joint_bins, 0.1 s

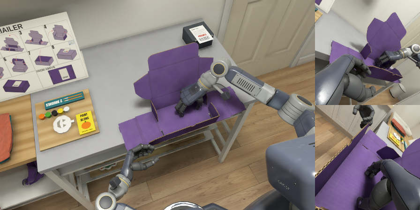R joints 23 65 -67 66 89 -78 -57, 535 -34 817, 0 1 -100, -2 100 1, 57, tips 16 10 124, 24 83 125, 6 81 125, -10 41 64, -22 39 59. L joints 86 -4 -41 104 81 -98 4, 387 180 854, 3 -98 -18, -100 -3 0, 30, tips 15 -24 124, 21 -69 125, 4 -69 125, -12 -70 122, -28 -71 109. Torso joints 477. Base. Camera 36 271 1715, 53 -17 -83, -34 -94 -2

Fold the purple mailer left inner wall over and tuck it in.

128 128 128 128 128 128 128 150 128 128 128 128 128 128 128 128 128 128 128 128 128 128 128 121 135 121 124 130 143 130 80 128 128 128 128 128 128 128 128 128 128 128 128 128 128 128 128 128 128 128
